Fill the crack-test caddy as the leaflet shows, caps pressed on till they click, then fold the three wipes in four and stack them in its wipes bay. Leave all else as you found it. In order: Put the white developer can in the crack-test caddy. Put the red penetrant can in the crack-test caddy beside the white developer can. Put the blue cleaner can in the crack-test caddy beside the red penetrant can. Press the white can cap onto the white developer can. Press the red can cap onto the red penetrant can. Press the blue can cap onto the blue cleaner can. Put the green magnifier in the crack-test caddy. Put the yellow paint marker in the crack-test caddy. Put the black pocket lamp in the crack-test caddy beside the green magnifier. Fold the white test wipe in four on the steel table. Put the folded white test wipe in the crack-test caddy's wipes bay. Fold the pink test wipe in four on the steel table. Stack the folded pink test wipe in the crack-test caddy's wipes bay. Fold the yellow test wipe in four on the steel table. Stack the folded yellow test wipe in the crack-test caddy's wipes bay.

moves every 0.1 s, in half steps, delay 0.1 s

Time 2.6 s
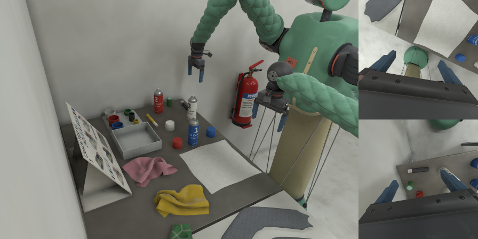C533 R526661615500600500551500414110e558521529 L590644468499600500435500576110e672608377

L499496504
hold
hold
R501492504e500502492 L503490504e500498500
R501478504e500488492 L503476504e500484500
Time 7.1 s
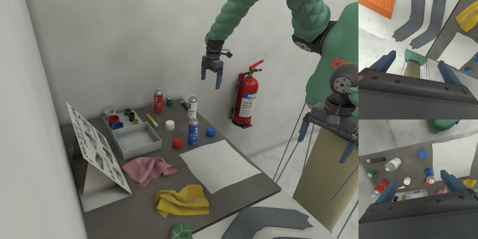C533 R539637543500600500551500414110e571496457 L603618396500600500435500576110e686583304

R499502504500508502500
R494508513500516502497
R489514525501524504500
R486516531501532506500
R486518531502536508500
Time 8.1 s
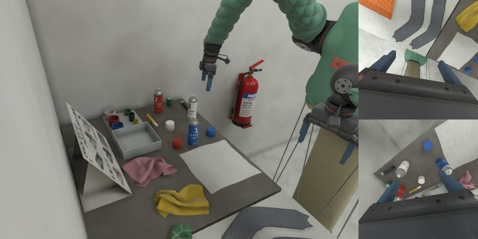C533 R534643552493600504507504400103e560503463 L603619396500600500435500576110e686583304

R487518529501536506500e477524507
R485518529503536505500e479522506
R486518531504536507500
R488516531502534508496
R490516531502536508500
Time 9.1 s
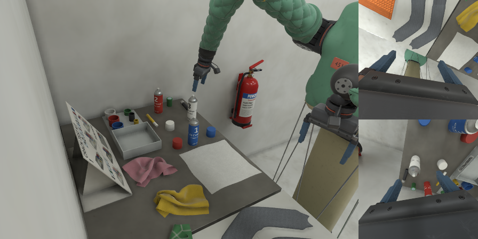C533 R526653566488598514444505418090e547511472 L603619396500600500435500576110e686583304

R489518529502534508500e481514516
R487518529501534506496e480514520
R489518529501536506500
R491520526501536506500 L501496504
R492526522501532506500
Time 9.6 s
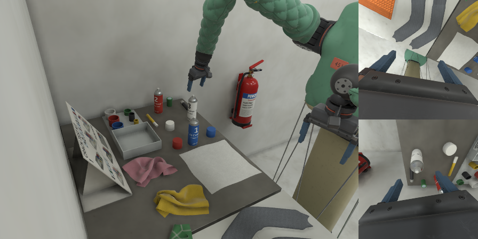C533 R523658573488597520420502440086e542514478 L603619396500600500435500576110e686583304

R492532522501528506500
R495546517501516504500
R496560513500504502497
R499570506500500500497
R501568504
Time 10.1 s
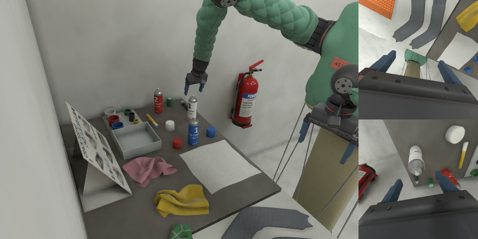C533 R521670577488597523411500454083e535527479 L603619396500600500435500576110e686583304

R503568504e477570498
R505564503
R505556503
R500538502
R500518502
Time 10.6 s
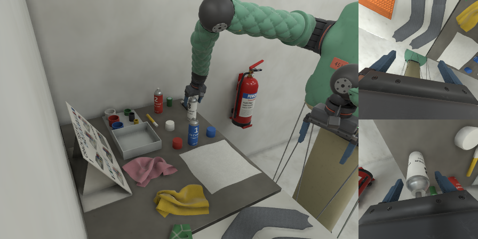C533 R521687577488597523411500454083e530544478 L603619396500600500435500576110e686583304

R502506502
hold
hold
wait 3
R503498504
hold
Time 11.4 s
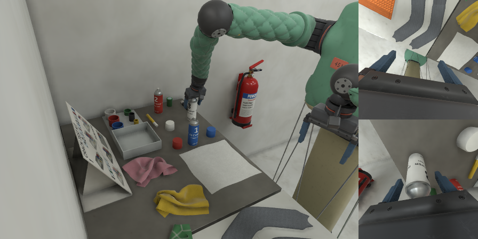C533 R521688577488597523411500454083e530545478 L603619396500600500435500576110e686583304

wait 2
R501498504500500500460
R501500504500500500460
R502500502500500500460
R502500502500500500460
R502498502500500500460
R501498504500500500490
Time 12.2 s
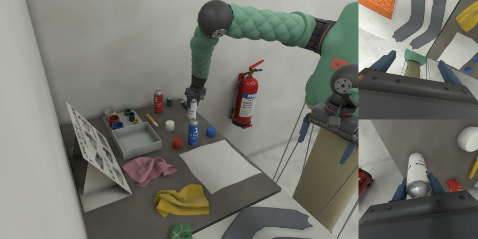C533 R521688577488597523411500454051e530545478 L603619396500600500435500576110e686583304

R501498504500500500490
R502498502500500500490
R502498502
hold
hold
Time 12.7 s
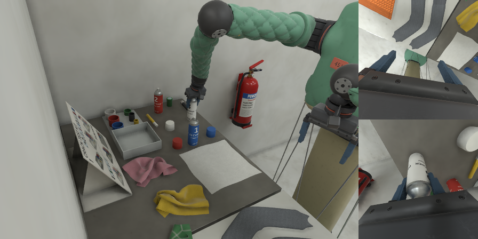C533 R521688577488596523411500453051e530545478 L603619396500600500435500576110e686583304

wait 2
R502478502
R502452502
R500422502e517410515
R498404502
R477404496
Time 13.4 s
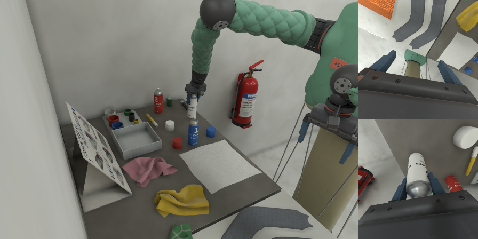C533 R521677577488596523412500453051e534529480 L603619396500600500435500576110e686583304

R453416489
R425442480e527444501
R407470475e517502470
R401488473e507534462
R401492473
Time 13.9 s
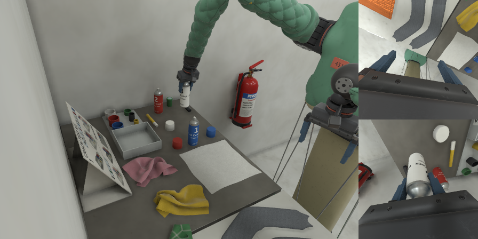C533 R504662572489597523411501454051e540517478 L603619396500600500435500576110e686583304

R402494477
R404494480
R403492484e489558478
R401496485e483564487
R400498491e479564496
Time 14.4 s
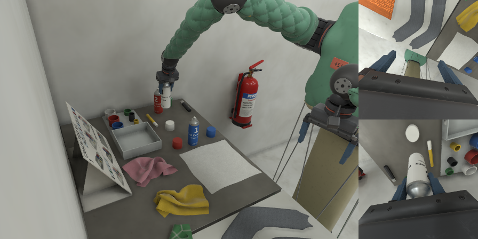C533 R477661566489597523411501454051e538528473 L603619396500600500435500576110e686583304

R395500496
R396500502
R399502504e469570518
R398502508e465570529
R401502514e463572538
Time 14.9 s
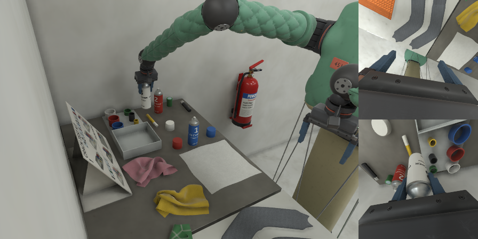C533 R450662565489597523411501454051e531542478 L603619396500600500435500576110e686582304

R401502515e462576544
R402502517e460574555
R400504520e459578563
R400504520e461582569
R400504518e461584579
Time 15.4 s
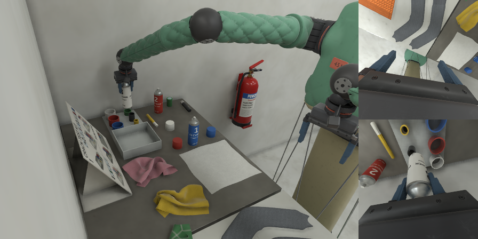C533 R423664569489597524411501454051e522557491 L603619396500600500435500576110e686583304

R403502517e464580587
R423502515e471572579
R447498510e479558567 Le494502501
R474498505
hold
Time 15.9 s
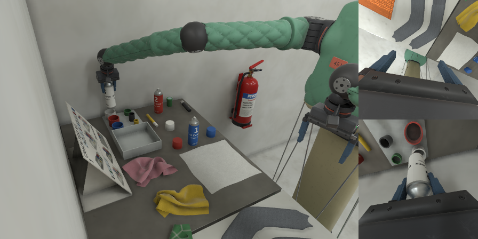C533 R402666572489597523411501454051e516569507 L603619396500600500435500576110e686582304

hold
R504492499
hold
Re497548507
Re501570496
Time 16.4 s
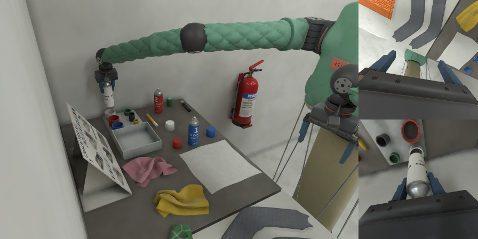C533 R401665572488597523411500454051e516571506 L603619396500600500435500576110e686582304

Re505582493
Re505588497
Re507588503
Re508584509
Re505580517
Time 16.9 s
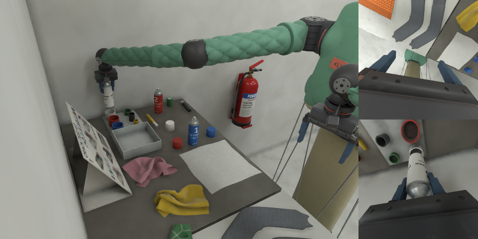C533 R401665572488597523411500454051e519588502 L603619396500600500435500576110e686582304

Re508582521
Re507578527
Re509576533
Re508572539
Re507566544
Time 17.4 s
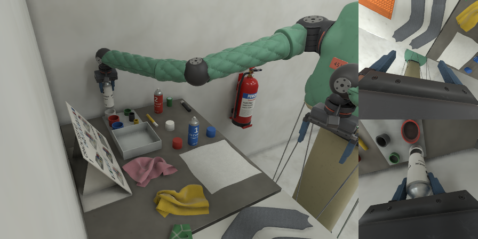C533 R401665572488597523411500453051e522608504 L603619396500600500435500576110e686582304

Re507562547
Re507558554
Re507556558
Re506548560
Re505542564
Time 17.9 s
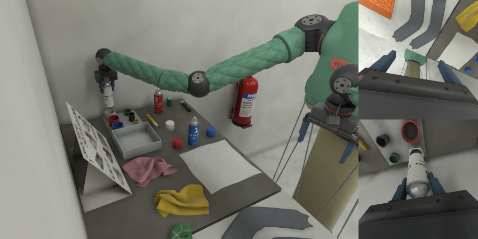C533 R401665572488597523412501453051e526624514 L603619396500600500435500576110e686582304

R503494504e503536565
Re503532569
Re501524569
Re501518569
Re499514569
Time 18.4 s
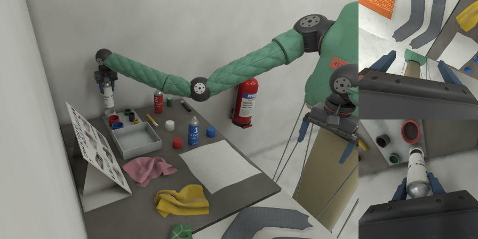C533 R401665572488597524412501453051e529635529 L603619396500600500435500576110e686582304

Re496502550
hold
hold
hold
hold
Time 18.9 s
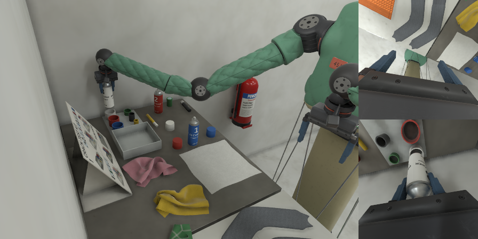C533 R401666572488597523412500453051e530638535 L603619396500600500435500576110e687582304

hold
hold
R500488502e489480516
R496482501e486478531
R492478502e484474542
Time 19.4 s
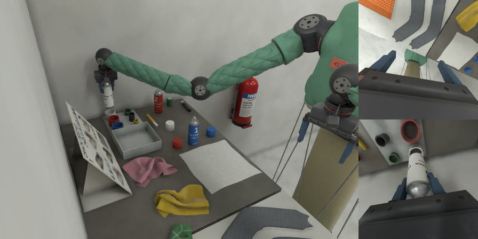C533 R400664572488597523411501453051e530637538 L603619396500600500435500576110e686582304

R492476502e483472548
R492478502e486470554
R496484501e489474559
R502492500e492478561
R506502499e496482560
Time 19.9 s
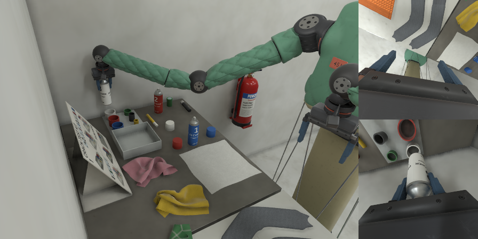C533 R398661572488596524411501453051e529635553 L603619396500600500435500576110e687582304

R510510500e499486557
R515518501e502490553
R517520503e503490544
R515518503498500500500e502490530
R513510502e497490515
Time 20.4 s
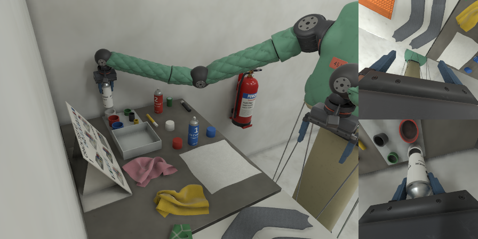C533 R400667572488597523411500453051e532636569 L603619396500600500435500576110e687582304

R508502500e492488502
R506496499
hold
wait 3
R506492499
R507490496
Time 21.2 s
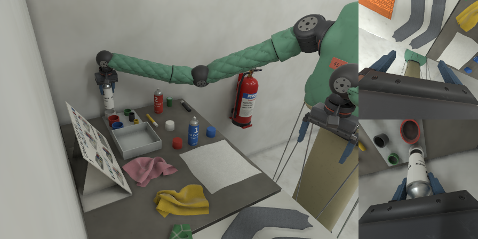C533 R401668573488597523411500453051e533637571 L603619396500600500435500576110e687582304

hold
hold
hold
hold
Re489476504
Re488466523
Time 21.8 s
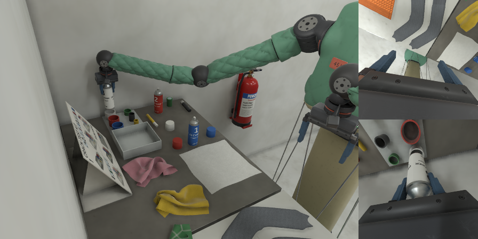C533 R401668572488597523412500453051e533636573 L603619396500600500435500576110e687582304

Re488460531
R504492501e487458527
Re487456525
Re486456521
Re485458517
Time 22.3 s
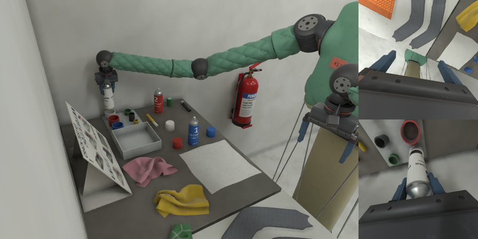C533 R401668572488597523412500453051e532628584 L603619396500600500435500576110e687582304

Re484456513
Re484456509
Re485456507
Re485456505
Re484456501
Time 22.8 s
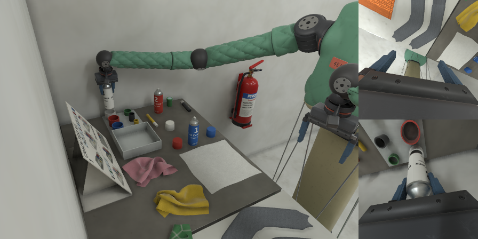C533 R401668572488597523411500453051e531617593 L603619396500600500435500576110e687582304

R504492501
hold
hold
hold
R502506500
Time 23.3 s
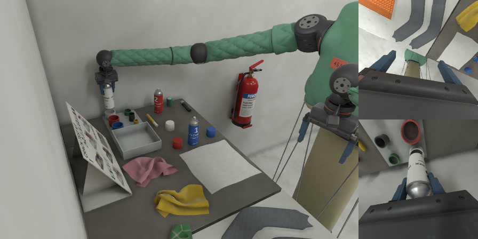C533 R401668572488597523411500453051e531614595 L603619396500600500435500576110e687582304

R502518500e488502468
R502526500e488504468
R502522502
R502510500
R504498499
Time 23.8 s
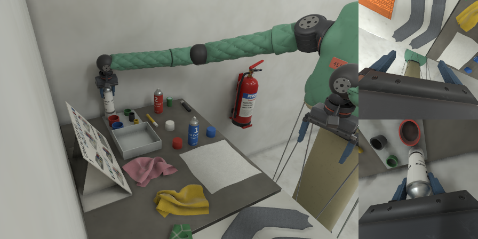C533 R401674572488597523411500453051e530615594 L603619396500600500435500576110e687582304

hold
hold
R504498501
R504504501
R504506499
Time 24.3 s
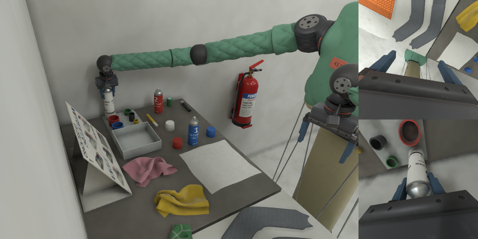C533 R401675572488597523411500453051e531616594 L603619396500600500435500576110e687582304

R504504499
R504504499
R504504499
R504500499
hold
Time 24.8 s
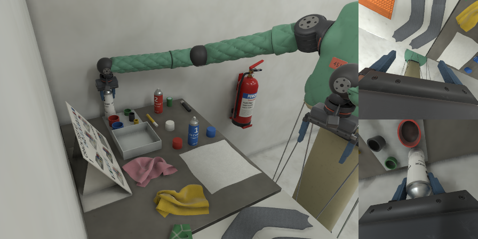C533 R401677572488597523411500453051e531616593 L603619396500600500435500576110e687582304

hold
R504498499
R504504499
R504512499
R504518499
R506520499
